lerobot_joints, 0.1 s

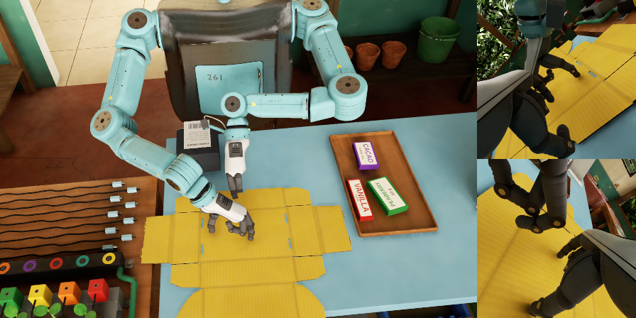R joints 73 18 -62 75 72 -63 -29, 589 -25 876, 11 -3 -99, 30 95 1, 59, tips 16 -5 123, 15 95 124, 6 43 74. L joints 91 13 -98 115 32 -95 102, 473 -10 904, 17 0 -99, -98 2 -17, 29, tips 16 -17 107, 16 -77 107, 6 -43 74. Torso joints 261. Base. Camera 1199 -13 1796, -68 2 -73, 7 100 -4
{"right_j1.pos": 72.6, "right_j2.pos": 18.4, "right_j3.pos": -62.3, "right_j4.pos": 74.7, "right_j5.pos": 71.5, "right_j6.pos": -63.4, "right_j7.pos": -28.6, "right_grip.pos": 62, "right_thumb_x.pos": 16.2, "right_thumb_y.pos": -5.1, "right_thumb_z.pos": 123.2, "right_index_x.pos": 14.8, "right_index_y.pos": 95.0, "right_index_z.pos": 124.4, "right_middle_x.pos": 6.0, "right_middle_y.pos": 43.5, "right_middle_z.pos": 74.1, "left_j1.pos": 90.7, "left_j2.pos": 13.5, "left_j3.pos": -98.1, "left_j4.pos": 115.5, "left_j5.pos": 32.2, "left_j6.pos": -95.1, "left_j7.pos": 102.3, "left_grip.pos": 30, "left_thumb_x.pos": 15.6, "left_thumb_y.pos": -16.7, "left_thumb_z.pos": 106.6, "left_index_x.pos": 16.3, "left_index_y.pos": -77.0, "left_index_z.pos": 107.5, "left_middle_x.pos": 6.2, "left_middle_y.pos": -43.3, "left_middle_z.pos": 74.3, "t1.pos": 260.9, "forward.pos": 0.0, "left.pos": 0.0, "turn_left.pos": 0.0}

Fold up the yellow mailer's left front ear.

{"right_j1.pos": 71.0, "right_j2.pos": 18.6, "right_j3.pos": -62.6, "right_j4.pos": 73.5, "right_j5.pos": 71.5, "right_j6.pos": -62.0, "right_j7.pos": -30.2, "right_grip.pos": 46, "right_thumb_x.pos": 18.2, "right_thumb_y.pos": 1.9, "right_thumb_z.pos": 124.2, "right_index_x.pos": 15.8, "right_index_y.pos": 86.0, "right_index_z.pos": 126.5, "right_middle_x.pos": 6.1, "right_middle_y.pos": 43.5, "right_middle_z.pos": 74.1, "left_j1.pos": 90.6, "left_j2.pos": 13.5, "left_j3.pos": -98.1, "left_j4.pos": 114.9, "left_j5.pos": 32.0, "left_j6.pos": -94.5, "left_j7.pos": 102.0, "left_grip.pos": 30, "left_thumb_x.pos": 15.7, "left_thumb_y.pos": -16.4, "left_thumb_z.pos": 106.6, "left_index_x.pos": 16.3, "left_index_y.pos": -76.6, "left_index_z.pos": 107.5, "left_middle_x.pos": 6.2, "left_middle_y.pos": -43.3, "left_middle_z.pos": 74.5, "t1.pos": 260.0, "forward.pos": 0.0, "left.pos": 0.0, "turn_left.pos": 0.0}
